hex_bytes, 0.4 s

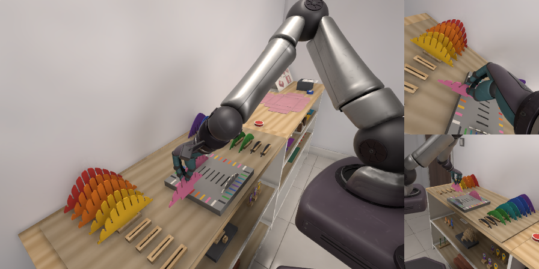R -68 391 466, -6 100 3, -79 -6 62, 0, tips 15 40 124, 25 52 125, 6 54 125, -10 43 56, -22 42 51. Base. Camera 524, -2 48 88, 100 5 0

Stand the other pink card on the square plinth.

3C667F7A87F5804839FFF800800800800800800800800800800800800800800800800800800
